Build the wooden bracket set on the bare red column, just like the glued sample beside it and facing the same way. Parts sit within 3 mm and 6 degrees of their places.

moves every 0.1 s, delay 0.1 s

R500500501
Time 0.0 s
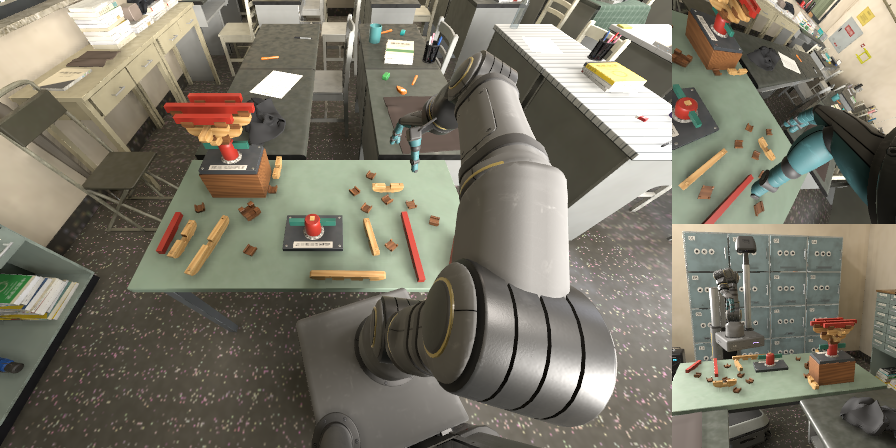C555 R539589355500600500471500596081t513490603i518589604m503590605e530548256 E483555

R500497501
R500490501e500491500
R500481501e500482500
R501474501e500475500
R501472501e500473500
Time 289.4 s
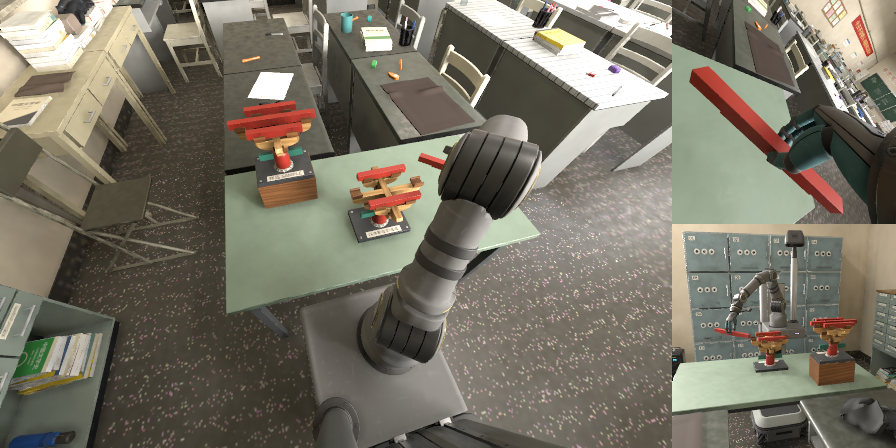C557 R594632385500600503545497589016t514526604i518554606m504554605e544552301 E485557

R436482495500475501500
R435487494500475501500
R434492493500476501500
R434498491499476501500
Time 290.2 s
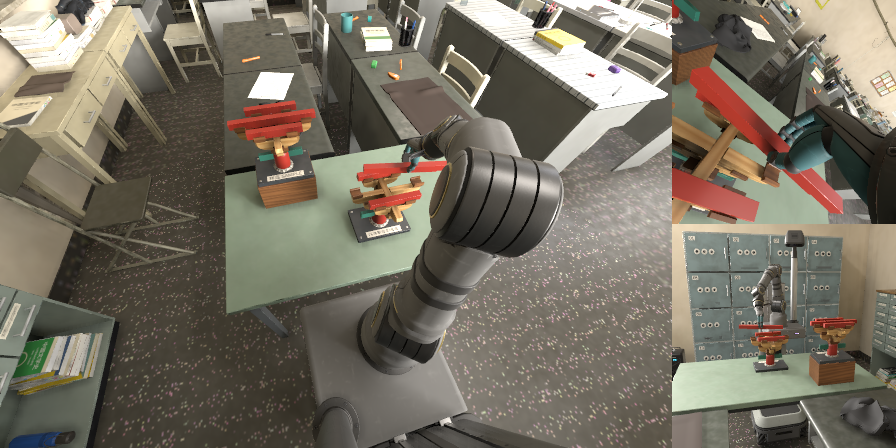C557 R551625380498600503491497600016t514526604i518554606m504554605e536546286 E485557

R478521492500489501500
R491515496499494501500
R497508498
R499502500500499500500
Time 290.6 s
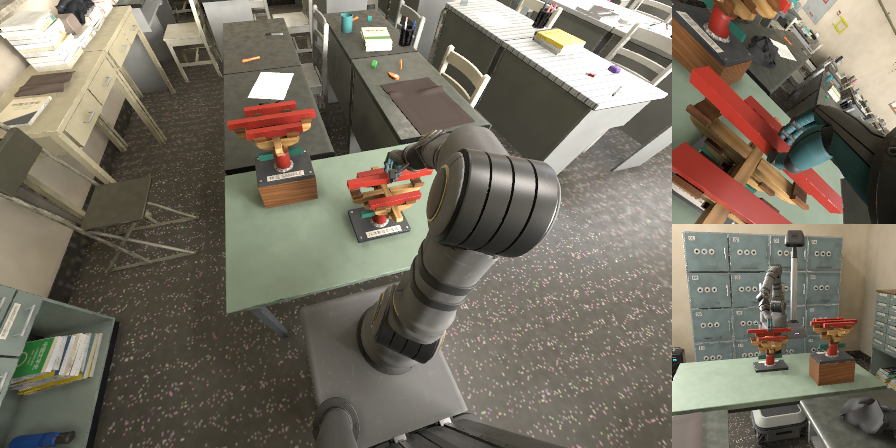C557 R541631377497600503476497597016t514526604i518554606m504554605e536546286 E485557

hold
hold
hold
R501505501
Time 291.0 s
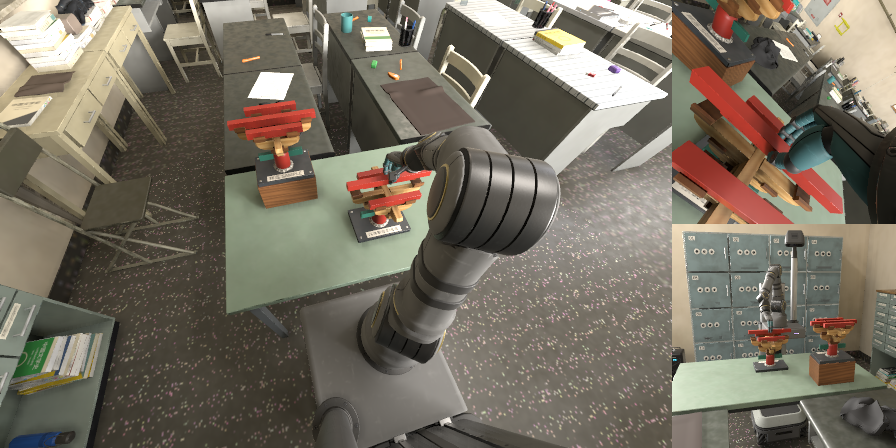C557 R541632377496600502474497597016t514526604i518554606m504554605e536546286 E485557

R501510501
R500512501
R500511501
R500510500
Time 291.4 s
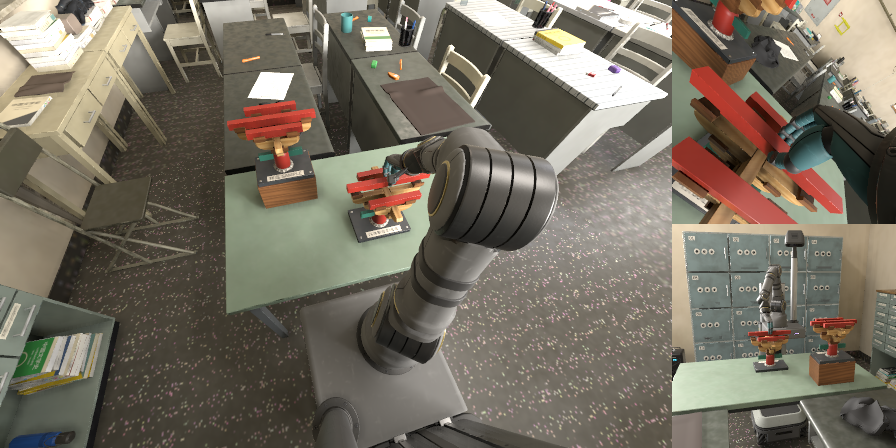C557 R541635377496600502474497597016t514526604i518554606m504554605e536546288 E485557

R501509500
R500509500
R500509500500499500500
hold
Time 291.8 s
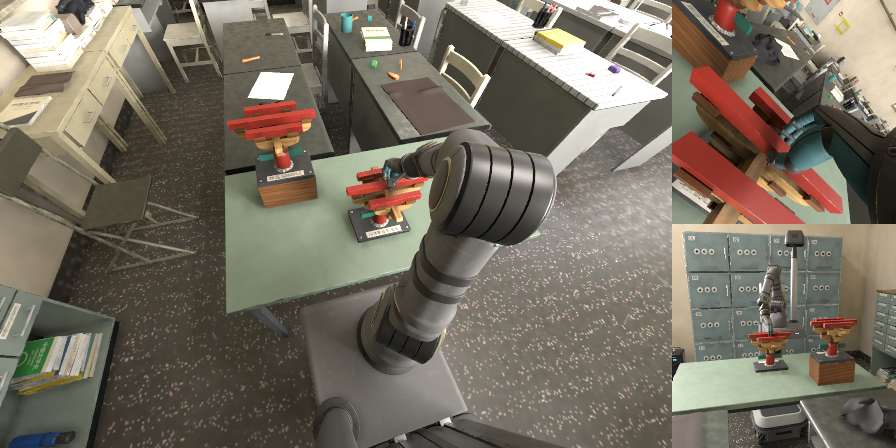C557 R541639377496600502474497597016t514526604i518554606m504554605e537547289 E485557

hold
R500501501
hold
hold
hold
